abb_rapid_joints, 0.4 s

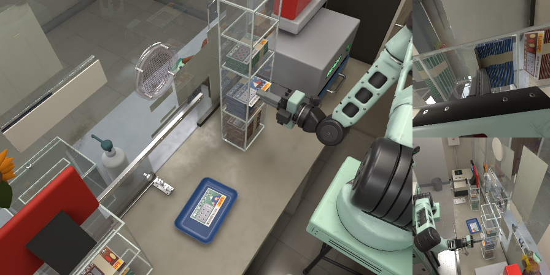R joints 83 77 23 128 -68 -76 60, 602 -375 224, 100 -2 0, 0 -1 -100, 0. Torso joints 972. Camera 292 243 957, 39 -45 -81, -80 -59 -6
MoveAbsJ [83.2,76.6,23.0,128.2,-67.9,-75.7,60.4], vmax, fine, tool0;
g_MoveTo 0.0;
Set_torso [971.6];

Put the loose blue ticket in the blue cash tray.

MoveAbsJ [86.6,75.6,19.7,131.2,-72.6,-77.4,60.1], vmax, fine, tool0;
